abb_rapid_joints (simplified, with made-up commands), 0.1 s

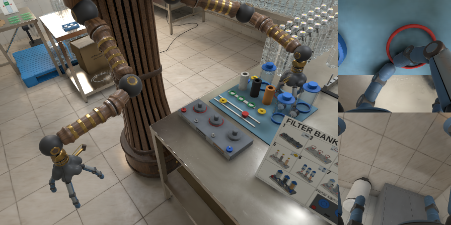R joints -16 58 89 88 -57 -89 -62, 625 -553 -7, 0 0 -100, 99 -17 0, 195, tips 0 -110 179, 109 0 179, 0 109 179, -109 0 179. L joints 72 71 -95 67 74 -78 52, 654 689 8, 0 0 -100, -57 -82 0, 3, tips 0 11 162, 146 0 157, 0 -12 162, -145 0 159. Torso joints 445. Base. Camera 1322 -325 924, -68 26 -69, 43 90 -8
T_ROB_R: MoveAbsJ [-16.3,57.6,89.2,87.9,-57.1,-89.4,-61.5], v10, fine, tool0;
T_ROB_R: g_MoveTo 195.4;
T_ROB_R: Set_thumb [0.0,-109.6,178.9];
T_ROB_R: Set_index [109.4,0.0,179.0];
T_ROB_R: Set_middle [0.0,109.4,179.0];
T_ROB_R: Set_ring [-109.4,0.0,179.0];
T_ROB_L: MoveAbsJ [72.0,70.6,-94.9,66.6,73.8,-77.8,52.2], v10, fine, tool0;
T_ROB_L: g_MoveTo 3.5;
T_ROB_L: Set_thumb [0.0,10.8,162.4];
T_ROB_L: Set_index [146.3,0.0,157.1];
T_ROB_L: Set_middle [-0.1,-12.3,162.4];
T_ROB_L: Set_ring [-144.6,0.0,158.9];
Set_torso [445.1];
Set_base [0.0,0.0,0.0];

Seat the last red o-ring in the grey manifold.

T_ROB_L: MoveAbsJ [71.9,70.5,-94.9,66.5,73.8,-77.8,52.2], v10, fine, tool0;
T_ROB_L: g_MoveTo 0.4;
T_ROB_L: Set_thumb [0.0,8.9,162.5];
T_ROB_L: Set_index [146.4,0.1,157.0];
T_ROB_L: Set_middle [-0.1,-8.8,162.4];
T_ROB_L: Set_ring [-145.6,0.0,157.9];
